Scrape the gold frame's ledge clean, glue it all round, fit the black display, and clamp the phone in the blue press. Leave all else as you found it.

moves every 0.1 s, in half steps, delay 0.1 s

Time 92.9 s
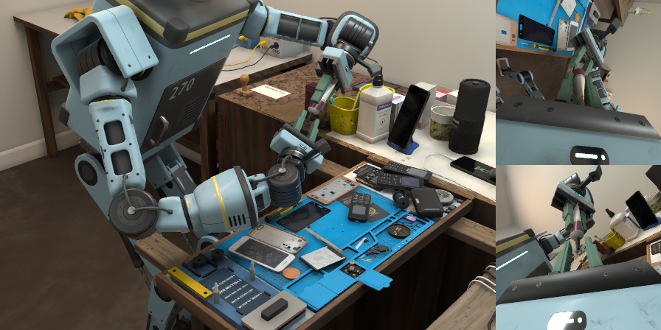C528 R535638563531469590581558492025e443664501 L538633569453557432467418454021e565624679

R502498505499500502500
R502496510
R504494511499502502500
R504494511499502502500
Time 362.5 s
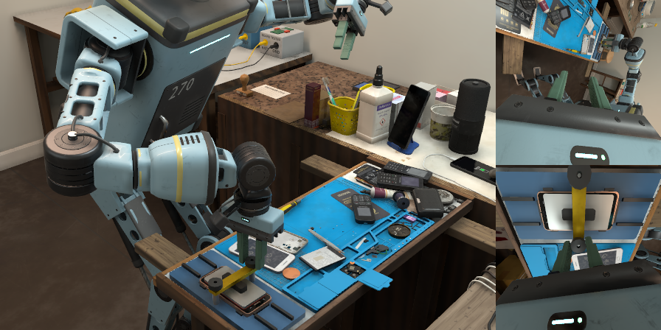C528 R502681482500600500417500556026e426618472 L557615611472569434453430446041e552610714

R503500499498556499500
R503500499500524500500
R503500499500508500500
hold
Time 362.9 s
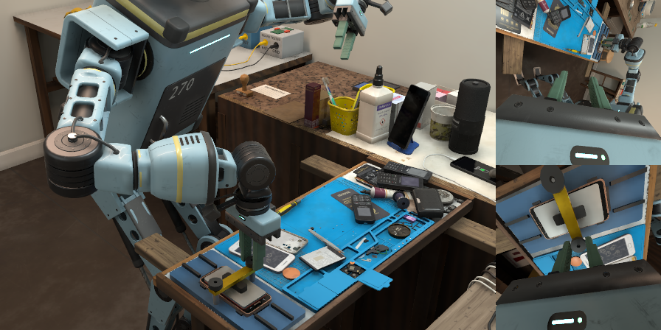C528 R502681482500600500438500578026e426619472 L557615611472569434453430446041e552610714

hold
R501500498500502500515
hold
hold
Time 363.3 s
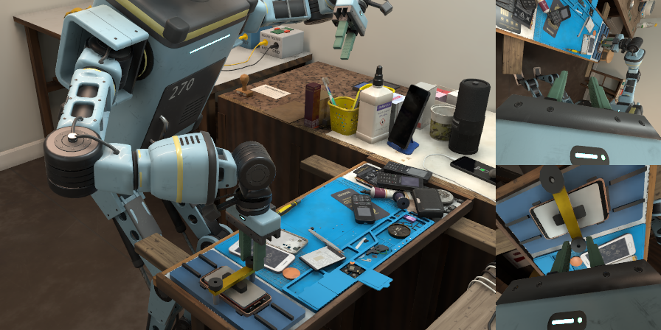C528 R502680482500600500438500579036e426619472 L557615611472569434453430446041e552610714

hold
R500496500
R500482500
R500464500
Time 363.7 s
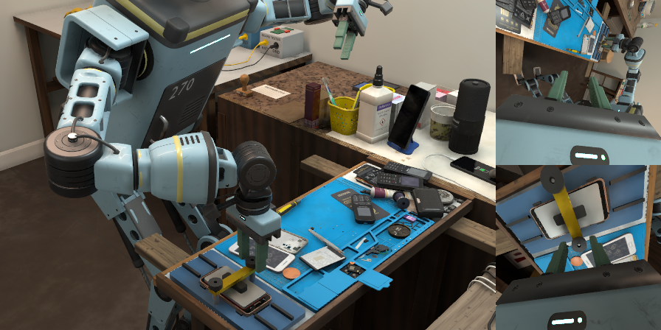C528 R502680482500600500439500579041e426619472 L557615611472569434453430446041e552610714

R496452498497490501500e495476496
R494454499497478501503
R492464498496470500500
R491478496496464500500
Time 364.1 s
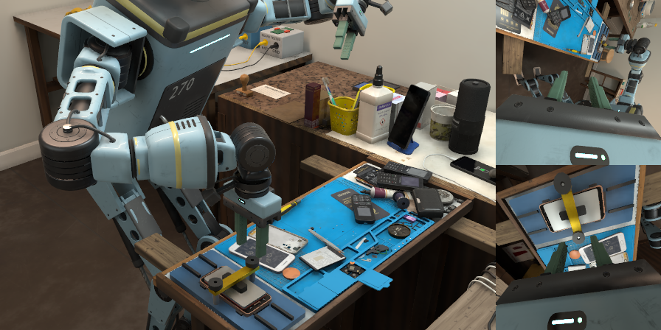C528 R502670482500600498431501572044e426615471 L557615611472569434453430446041e552610714

R489486495496462500500
R488488497496460500504
R487486496493454501500
R485482495493444501503
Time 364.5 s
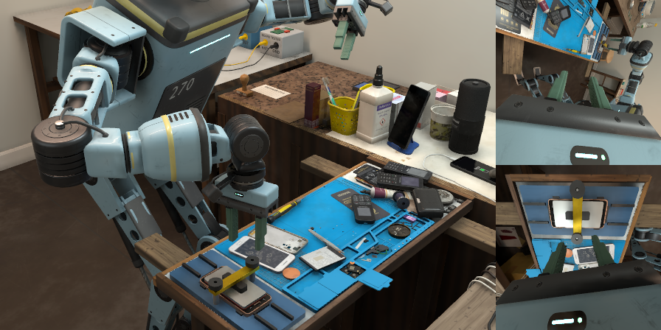C528 R499667481501600495413503549048e423613471 L557615611472569434453430446041e552610714

R482480496491432500500
R480478495489422499504
R478476494488416501500
R478476494488416501500e462478501
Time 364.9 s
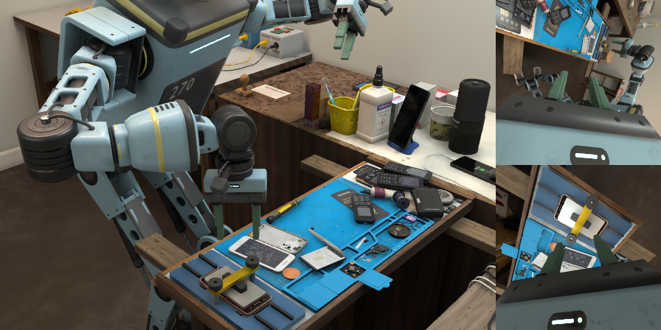C528 R495663479505599488400505498055e418611471 L557615611472569434453430446041e552610714

R480478495490422502500
R484480497491432500504
R487484498493446501500
R490488497496456500500
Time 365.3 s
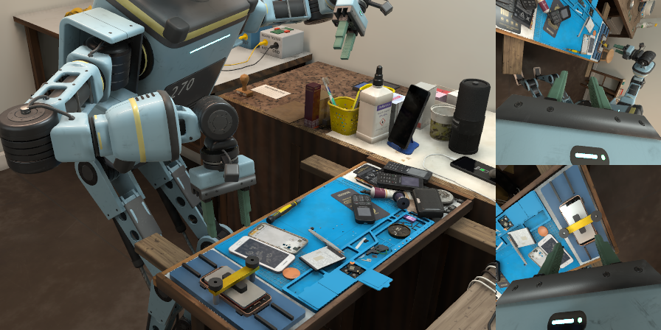C528 R491658479512598485416502446059e410607471 L557615611472569434453430446041e552610714

R492492498497468501500
R494496499497480501500
R498498499
hold
